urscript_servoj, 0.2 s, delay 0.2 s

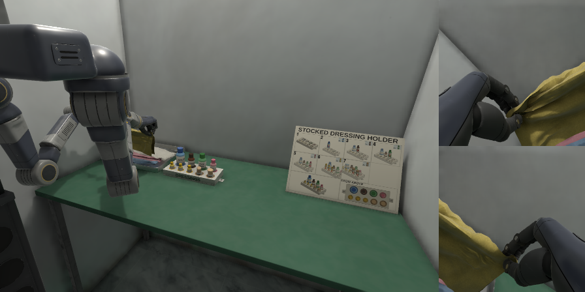R joints -34 29 -4 86 -38 -62 40, 592 38 183, 48 -1 -88, 88 0 48, 0, tips 15 42 123, 24 53 126, 6 57 123, -10 43 56, -22 41 51. L joints -6 17 18 103 11 -55 -17, 595 249 182, 48 -1 -88, -88 1 -48, 0, tips 17 -39 123, 24 -55 125, 6 -53 124, -10 -43 56, -22 -42 51. Torso joints 599. Base. Camera -318 -623 541, 89 29 -36, 32 -95 3
servoj([-0.5941, 0.5006, -0.0717, 1.5091, -0.6687, -1.0878, 0.6958]) # right
rq_move(255) # right
set_thumb([0.015, 0.042, 0.123]) # right
set_index([0.024, 0.053, 0.126]) # right
set_middle([0.006, 0.057, 0.123]) # right
set_ring([-0.010, 0.043, 0.056]) # right
set_little([-0.022, 0.041, 0.051]) # right
servoj([-0.0971, 0.3005, 0.3218, 1.7923, 0.1976, -0.9595, -0.2912]) # left
rq_move(255) # left
set_thumb([0.017, -0.039, 0.123]) # left
set_index([0.024, -0.055, 0.125]) # left
set_middle([0.006, -0.053, 0.124]) # left
set_ring([-0.010, -0.043, 0.056]) # left
set_little([-0.022, -0.042, 0.051]) # left
set_torso([0.599])
set_base([0.000, 0.000, 0.0000])

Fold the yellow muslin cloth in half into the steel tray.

servoj([-0.5284, 0.6202, -0.0565, 1.2746, -0.6803, -0.9137, 0.7327]) # right
set_thumb([0.016, 0.050, 0.120]) # right
set_index([0.022, 0.045, 0.123]) # right
set_middle([0.006, 0.055, 0.122]) # right
set_ring([-0.011, 0.043, 0.056]) # right
set_little([-0.021, 0.041, 0.051]) # right
servoj([-0.0856, 0.4441, 0.3047, 1.5495, 0.1791, -0.8124, -0.3181]) # left
set_thumb([0.017, -0.047, 0.120]) # left
set_index([0.023, -0.050, 0.123]) # left
set_middle([0.006, -0.050, 0.122]) # left
set_base([0.000, 0.000, 0.0001])
